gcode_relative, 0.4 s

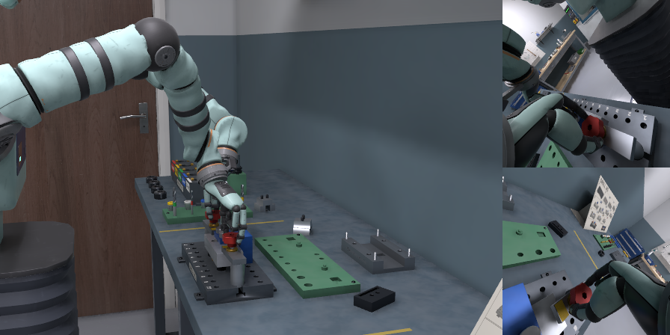R 484 -88 116, -1 0 -100, 34 -94 0, 19, tips 14 17 105, 13 61 106, 5 38 52. L 483 91 117, 0 0 -100, 48 88 0, 20, tips 13 -17 105, 13 -61 105, 6 -38 53. Base. Camera 204 -1237 500, 26 94 -20, 96 -27 -1

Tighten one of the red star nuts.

T1 G91 G1 X0.3 Y-0.3 Z-0.4 A0.1 B0.2 C11.5 S23.5
T1 M100 (thumb) -0.4 -6.9 1.0
T1 M100 (index) -0.5 6.1 0.9
T2 G91 G1 X0.1 Y0.8 Z-0.1 A0.3 B-0.3 C11.4 S24.2
T2 M100 (thumb) -0.1 6.2 0.2
T2 M100 (index) -0.2 -6.0 0.3
